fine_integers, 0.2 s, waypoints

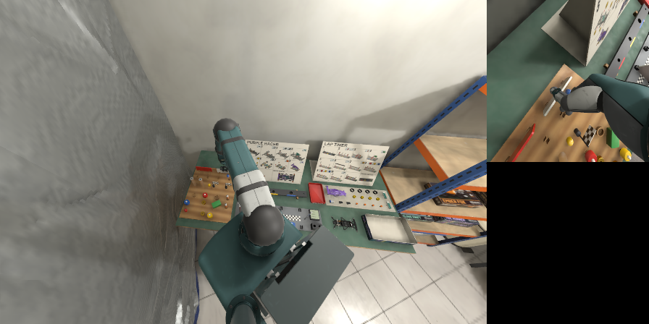R 592 -176 99, 47 37 -80, -64 -48 -60, 0, tips 57 57 109, 20 45 119, 4 48 120. Base. Camera -3 125 1053, 45 -38 -81, -65 -76 0
59181,-17648,9882,-22759,11258,-3668,0,5732,5708,10925,2034,4506,11929,445,4814,12004,0,0,0

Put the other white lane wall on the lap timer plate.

59195,-17653,8775,-22748,11238,-3755,0,5697,5769,10900,2046,4567,11985,498,4811,12046,1,0,0
